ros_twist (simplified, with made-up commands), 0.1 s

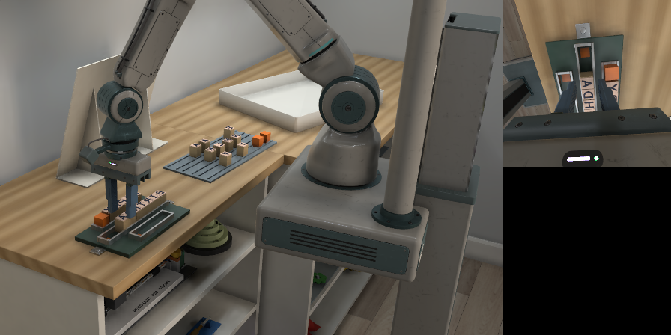R 452 212 861, 0 1 -100, 99 -12 0, 34. Base. Camera -175 1294 1505, 29 -87 -40, -94 -34 5

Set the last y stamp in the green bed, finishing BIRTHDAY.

twist: {linear: {x: -0.034, y: -0.233, z: 0.099}, angular: {x: 0.00, y: -0.01, z: -0.04}}
gripper: {position: 0.034}
cmd_vel: {linear: {x: 0.000, y: 0.000}, angular: {z: 0.00}}
